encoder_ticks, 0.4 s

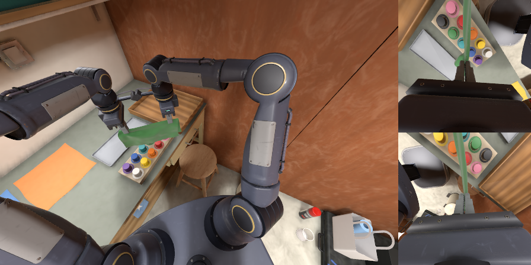R joints -11 35 25 82 -31 79 -44, 477 -51 212, 0 0 -100, 100 -6 0, 2. L joints -11 28 12 85 -25 76 -64, 485 128 212, 0 0 -100, -100 6 0, 2. Torso joints 469. Base. Camera 43 -25 674, 57 -21 -80, -34 -94 0
1925,2446,2338,2982,1691,2951,1552,2,1928,2368,2182,3016,1764,2913,1320,2,469,0,0,2048

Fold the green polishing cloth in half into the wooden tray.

1925,2445,2338,2983,1690,2951,1553,1,1927,2368,2182,3017,1763,2914,1320,2,469,14,-3,1906
